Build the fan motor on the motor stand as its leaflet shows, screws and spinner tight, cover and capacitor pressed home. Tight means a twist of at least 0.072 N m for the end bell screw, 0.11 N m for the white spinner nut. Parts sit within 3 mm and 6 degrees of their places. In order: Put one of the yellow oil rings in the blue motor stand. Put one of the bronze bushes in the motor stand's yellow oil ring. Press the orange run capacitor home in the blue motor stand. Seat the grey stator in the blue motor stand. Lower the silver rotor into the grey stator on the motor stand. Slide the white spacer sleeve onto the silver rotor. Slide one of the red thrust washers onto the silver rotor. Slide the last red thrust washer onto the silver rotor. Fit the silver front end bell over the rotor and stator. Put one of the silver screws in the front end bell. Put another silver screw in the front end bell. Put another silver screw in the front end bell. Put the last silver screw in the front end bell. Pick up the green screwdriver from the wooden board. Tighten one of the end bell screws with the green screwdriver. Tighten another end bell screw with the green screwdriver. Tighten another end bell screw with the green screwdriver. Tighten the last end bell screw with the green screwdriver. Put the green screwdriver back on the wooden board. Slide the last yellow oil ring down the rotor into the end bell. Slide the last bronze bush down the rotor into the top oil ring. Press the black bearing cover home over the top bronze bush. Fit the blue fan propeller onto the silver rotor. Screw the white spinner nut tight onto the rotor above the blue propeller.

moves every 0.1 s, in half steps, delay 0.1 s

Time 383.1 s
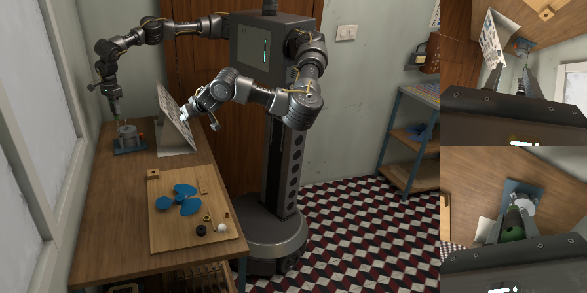C530 R374653593500600500441500581033e419569632 L468626522455562564418500442040e559594468

R500506497499630499500e500500500
R500506497500630500500e499504499
R500506497500628500500e501504499
R499506496500630500500e500506494
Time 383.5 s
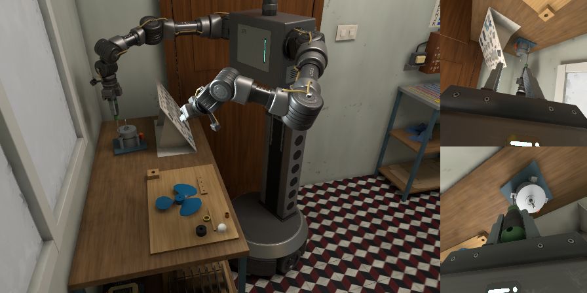C530 R374653592500600500526500597033e419569631 L468626522455562564418500442040e559594468

R497506497500630500500e502504493
R497506497500630500500e503506492
R497506500500630500500e499504496
R497506500500630500500e500500497
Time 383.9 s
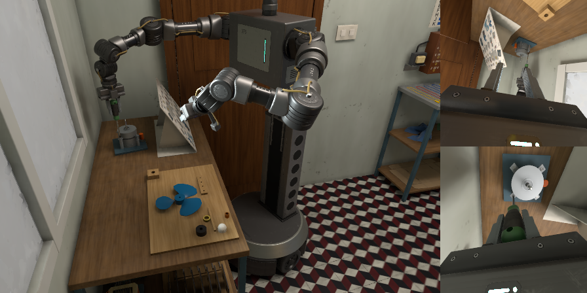C530 R374653592500600500592500540033e420569630 L468626522455562564418500442040e559594468

R497506500500628500500e500502497
R497506500500630500500e502506496
R496506501500630500500e500506497
R497506503499630499500e501504501
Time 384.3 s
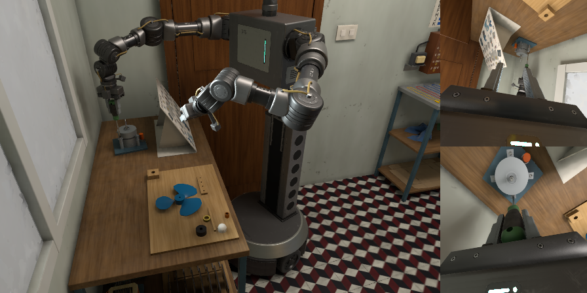C530 R374653592500600500589500454033e420569629 L468626522455562564418500442040e559594468

R497506503500630500500e500504500
R497506503500630500500e500502500
R500506503500622500500
R500506503500580500500
